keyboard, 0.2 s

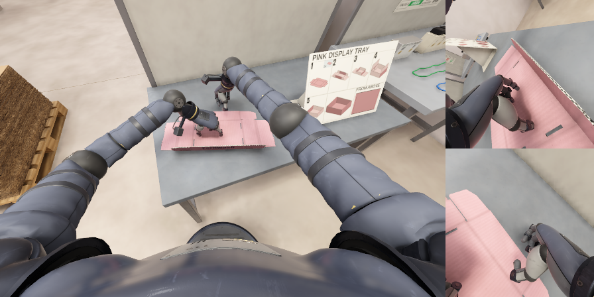R -5 524 574, 7 95 -31, -38 31 87, 27, tips 16 18 106, 16 76 107, 6 44 74, -10 40 66, -22 39 59. L -55 537 427, 0 99 17, -100 0 2, 54, tips 17 0 124, 16 -94 125, 6 -44 74, -10 -40 66, -21 -39 59. Base. Camera 553, 0 84 55, 100 0 0

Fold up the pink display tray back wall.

R> a14 f3 s5 k1 x1 L> w1 x15 thumb -1 0 0
